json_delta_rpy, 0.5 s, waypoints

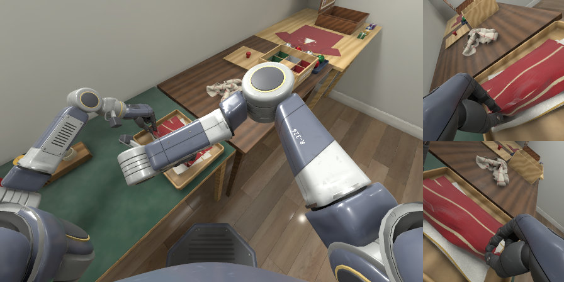R 378 106 58, 12 4 -99, 80 -59 7, 0, tips 17 40 123, 21 53 124, 7 45 63, -10 43 56, -22 42 51. L 513 240 59, -2 -12 -99, -67 74 -8, 0, tips 15 -37 125, 17 -51 126, 7 -45 62, -10 -43 56, -22 -42 50. Base. Head 0 55. Camera 106 2 556, 57 0 -82, 0 -100 0

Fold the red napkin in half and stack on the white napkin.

{"right": {"position": {"x": -23.5, "y": 24.3, "z": -23.3}, "rotation": {"roll": 0.8, "pitch": 1.0, "yaw": 0.2}, "thumb": {"thumb_x": 0.5, "thumb_y": 14.2, "thumb_z": -5.8}, "index": {"index_x": -0.9, "index_y": -14.0, "index_z": -6.3}, "middle": {"middle_x": 0.1, "middle_y": -0.1, "middle_z": 0.6}, "ring": {"ring_x": -0.1, "ring_y": -0.3, "ring_z": 0.0}, "little": {"little_x": 0.5, "little_y": -0.6, "little_z": 0.7}}, "left": {"position": {"x": -24.1, "y": 24.4, "z": -23.7}, "rotation": {"roll": 0.8, "pitch": 1.0, "yaw": -0.3}, "thumb": {"thumb_x": 2.2, "thumb_y": -24.3, "thumb_z": -9.8}, "index": {"index_x": 4.1, "index_y": 21.8, "index_z": -10.0}, "middle": {"middle_x": 0.0, "middle_y": 0.3, "middle_z": 0.6}, "ring": {"ring_x": -0.2, "ring_y": 0.3, "ring_z": 0.6}, "little": {"little_x": 0.4, "little_y": 0.0, "little_z": 0.0}}, "base": {"forward": -0.2, "left": 0.2, "turn_left": 0.0}, "head": {"pan": -0.1, "tilt": -0.4}}
